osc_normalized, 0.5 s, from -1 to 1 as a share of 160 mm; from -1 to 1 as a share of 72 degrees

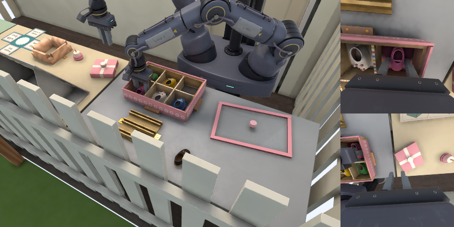R 309 -482 181, 0 0 -100, 0 -100 0, 20. L 369 -286 22, 0 0 -100, -2 -100 0, 42. Base. Camera 937 190 732, -55 -32 -77, -47 88 -4

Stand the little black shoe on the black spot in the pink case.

[0.000, 0.000, 0.000, 0.000, 0.000, 0.000, 0.64, 0.001, -0.001, 0.100, 0.000, 0.000, 0.000, 0.10, 0.000, 0.000, 0.000]
